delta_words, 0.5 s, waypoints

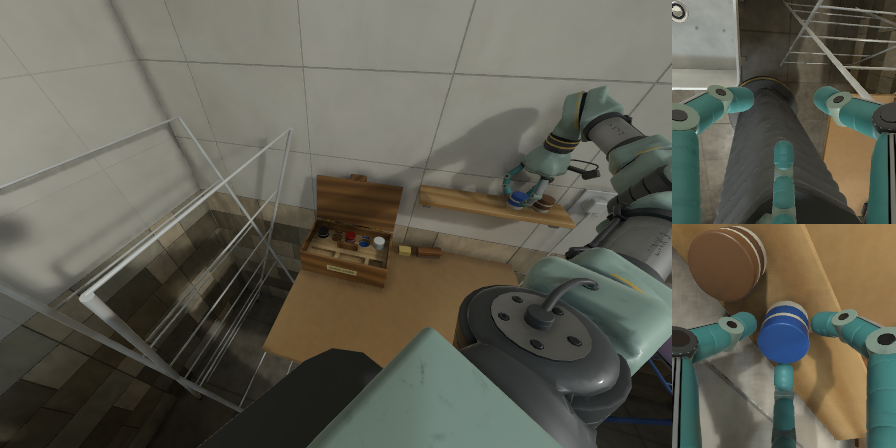R 542 378 543, 3 99 10, -97 6 -23, 50, tips 0 -33 146, 29 16 146, -28 16 147. L -426 204 -24, -16 97 20, -29 -24 93, 55, tips 0 35 147, 30 -18 147, -31 -18 147. Base. Head -38 42. Camera 719, 0 67 74, 100 0 0

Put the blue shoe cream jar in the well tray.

R right 0 close 26t500508500i493497500m509495500 L right 0 tipaway 0 open 1t500500500i500500500m500500500 B500500500
